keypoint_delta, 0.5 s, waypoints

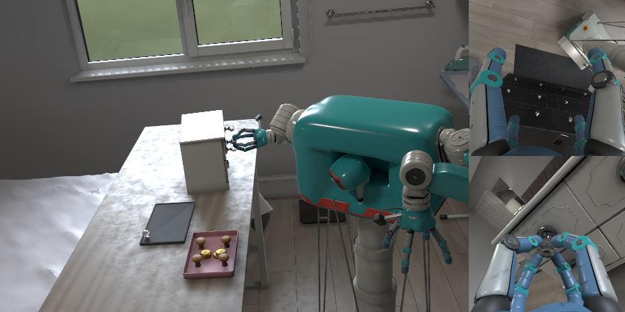R -90 888 2118, -100 0 -8, 0 100 3, 21, tips 0 -18 122, 17 0 122, 0 17 122, -17 0 122. L 341 793 1120, 2 100 -1, -82 2 58, 126, tips 0 73 123, 73 0 123, 0 -73 123, -73 0 123. Base. Camera 1065, -4 41 91, 99 11 0

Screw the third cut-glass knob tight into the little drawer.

R501500500498497510500504490t500498500i503500500m500502500r497500500 L500500500t500500500 B500500500
